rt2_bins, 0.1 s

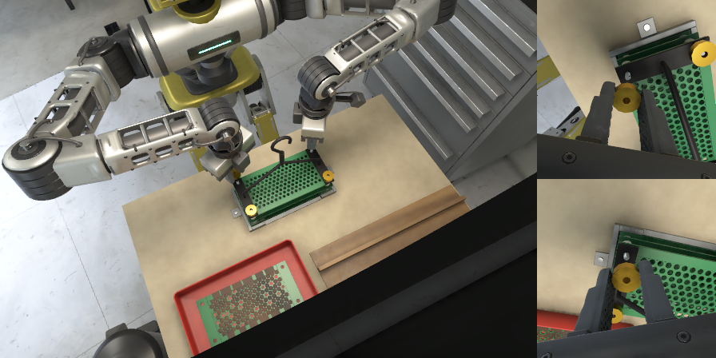R 327 -68 120, 0 0 -100, -42 91 0, 24. L 328 130 120, 0 0 -100, 83 -55 0, 23. Base. Camera 705 -120 850, -41 14 -90, 43 90 -5

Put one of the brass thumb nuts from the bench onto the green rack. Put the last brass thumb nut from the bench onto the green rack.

0 128 128 121 128 128 128 255 129 128 121 128 128 128 255 128 128 128
